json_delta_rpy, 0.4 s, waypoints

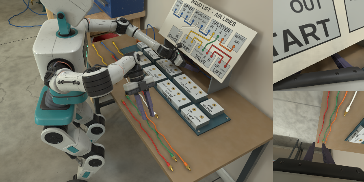R 422 -320 968, 24 -52 -82, 91 42 0, 30. L 794 216 833, 86 6 -51, 7 -100 0, 100. Base. Camera 306 -1065 1783, 6 74 -67, 100 -8 0

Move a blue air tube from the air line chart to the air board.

{"right": {"position": {"x": -0.2, "y": -0.2, "z": 0.1}, "rotation": {"roll": 0.0, "pitch": 0.0, "yaw": -0.1}}, "left": {"position": {"x": 23.8, "y": 1.1, "z": -16.8}, "rotation": {"roll": -0.1, "pitch": -0.6, "yaw": -0.1}}}
